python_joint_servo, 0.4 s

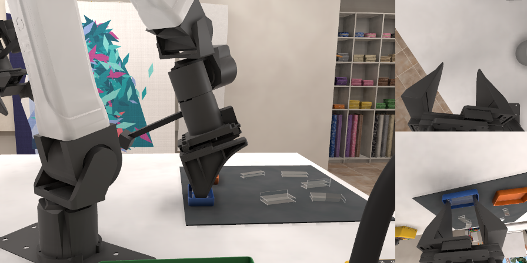R joints -10 -12 139 41 105 48, 278 -349 927, 17 -29 -94, 86 51 0, 49. L joints 31 -11 122 51 65 113, 260 53 1044, 2 -50 -87, -98 18 -12, 75. Camera -190 -598 1109, 87 47 -16, 48 -88 1
right.servo_j([-0.170, -0.211, 2.422, 0.708, 1.828, 0.838])
right.gripper.move(0.049)
left.servo_j([0.542, -0.196, 2.138, 0.896, 1.138, 1.967])
left.gripper.move(0.075)

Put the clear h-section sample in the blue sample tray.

right.servo_j([-0.171, -0.211, 2.423, 0.701, 1.829, 0.835])
right.gripper.move(0.064)
